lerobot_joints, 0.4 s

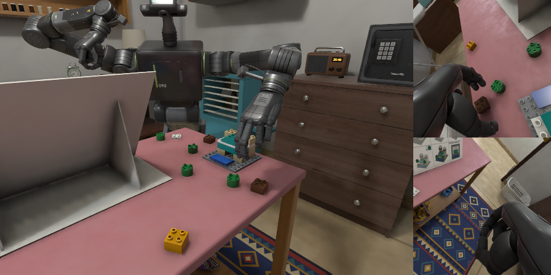R joints 151 60 -83 141 103 -113 107, 357 -239 233, 0 0 -100, 87 -50 0, 0, tips 17 41 105, 19 53 107, 7 44 63, -10 43 56, -22 42 51. L joints 118 48 -102 70 109 -54 -19, 692 291 85, 0 0 -100, -81 59 0, 65, tips 15 -7 124, 23 -86 125, 6 -88 125, -10 -40 66, -22 -39 60. Torso joints 102. Base. Camera 1223 198 317, -93 -3 -36, -3 100 0
{"right_j1.pos": 150.6, "right_j2.pos": 59.8, "right_j3.pos": -83.4, "right_j4.pos": 141.2, "right_j5.pos": 102.7, "right_j6.pos": -112.8, "right_j7.pos": 106.7, "right_grip.pos": 0, "right_thumb_x.pos": 17.1, "right_thumb_y.pos": 40.8, "right_thumb_z.pos": 104.7, "right_index_x.pos": 19.2, "right_index_y.pos": 53.3, "right_index_z.pos": 107.1, "right_middle_x.pos": 6.6, "right_middle_y.pos": 44.3, "right_middle_z.pos": 62.6, "right_ring_x.pos": -10.3, "right_ring_y.pos": 42.8, "right_ring_z.pos": 55.6, "right_little_x.pos": -21.7, "right_little_y.pos": 41.6, "right_little_z.pos": 50.9, "left_j1.pos": 118.5, "left_j2.pos": 48.1, "left_j3.pos": -101.7, "left_j4.pos": 69.7, "left_j5.pos": 109.5, "left_j6.pos": -53.9, "left_j7.pos": -19.3, "left_grip.pos": 67, "left_thumb_x.pos": 15.2, "left_thumb_y.pos": -7.5, "left_thumb_z.pos": 124.2, "left_index_x.pos": 23.4, "left_index_y.pos": -86.4, "left_index_z.pos": 125.4, "left_middle_x.pos": 5.8, "left_middle_y.pos": -88.1, "left_middle_z.pos": 125.2, "left_ring_x.pos": -9.6, "left_ring_y.pos": -40.4, "left_ring_z.pos": 65.7, "left_little_x.pos": -21.6, "left_little_y.pos": -38.8, "left_little_z.pos": 59.6, "t1.pos": 102.2, "forward.pos": 0.0, "left.pos": 0.0, "turn_left.pos": 0.0}

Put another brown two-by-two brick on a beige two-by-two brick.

{"right_j1.pos": 150.7, "right_j2.pos": 59.8, "right_j3.pos": -83.3, "right_j4.pos": 141.3, "right_j5.pos": 102.9, "right_j6.pos": -112.9, "right_j7.pos": 106.7, "right_grip.pos": 0, "right_thumb_x.pos": 19.3, "right_thumb_y.pos": 55.2, "right_thumb_z.pos": 95.2, "right_index_x.pos": 22.5, "right_index_y.pos": 39.8, "right_index_z.pos": 97.5, "right_middle_x.pos": 6.6, "right_middle_y.pos": 43.8, "right_middle_z.pos": 66.8, "right_ring_x.pos": -10.3, "right_ring_y.pos": 41.8, "right_ring_z.pos": 59.7, "right_little_x.pos": -20.8, "right_little_y.pos": 40.9, "right_little_z.pos": 53.9, "left_j1.pos": 111.6, "left_j2.pos": 39.4, "left_j3.pos": -98.4, "left_j4.pos": 50.9, "left_j5.pos": 111.5, "left_j6.pos": -53.3, "left_j7.pos": -26.7, "left_grip.pos": 50, "left_thumb_x.pos": 15.3, "left_thumb_y.pos": -15.4, "left_thumb_z.pos": 124.2, "left_index_x.pos": 23.4, "left_index_y.pos": -77.6, "left_index_z.pos": 125.5, "left_middle_x.pos": 6.6, "left_middle_y.pos": -78.0, "left_middle_z.pos": 125.2, "left_ring_x.pos": -9.6, "left_ring_y.pos": -40.4, "left_ring_z.pos": 65.8, "left_little_x.pos": -21.2, "left_little_y.pos": -38.8, "left_little_z.pos": 59.1, "t1.pos": 102.2, "forward.pos": 0.0, "left.pos": 0.0, "turn_left.pos": 0.0}
